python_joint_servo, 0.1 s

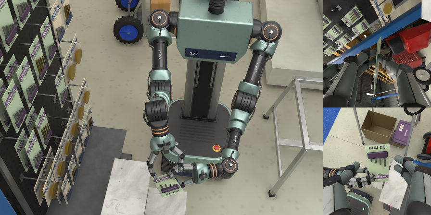R joints 59 -8 72 7 -101 76, 730 -124 587, 48 24 -85, 40 -92 -3, 77, tips 0 -48 146, 12 46 147, -12 46 147. L joints 40 -13 41 -91 62 44, 679 -108 462, 34 -94 7, 55 14 -82, 0, tips 0 7 144, 12 -6 146, -12 -6 146. Torso joints 507. Camera 1422 -76 1741, -65 -7 -76, -13 99 2
right.servo_j([1.028, -0.131, 1.256, 0.129, -1.755, 1.320])
right.gripper.move(0.077)
right.move_thumb(0.000, -0.048, 0.146)
right.move_index(0.012, 0.046, 0.147)
right.move_middle(-0.012, 0.046, 0.147)
left.servo_j([0.698, -0.220, 0.719, -1.583, 1.076, 0.768])
left.gripper.move(0.000)
left.move_thumb(0.000, 0.007, 0.144)
left.move_index(0.012, -0.006, 0.146)
left.move_middle(-0.012, -0.006, 0.146)
torso.move(0.507)

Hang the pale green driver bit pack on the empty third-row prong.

right.servo_j([0.989, -0.128, 1.236, 0.146, -1.667, 1.292])
right.move_thumb(0.000, -0.048, 0.145)
right.move_index(0.012, 0.047, 0.147)
right.move_middle(-0.012, 0.047, 0.147)
left.servo_j([0.699, -0.220, 0.718, -1.582, 1.076, 0.766])
left.move_thumb(0.000, -0.011, 0.134)
left.move_index(0.012, 0.009, 0.139)
left.move_middle(-0.012, 0.007, 0.139)
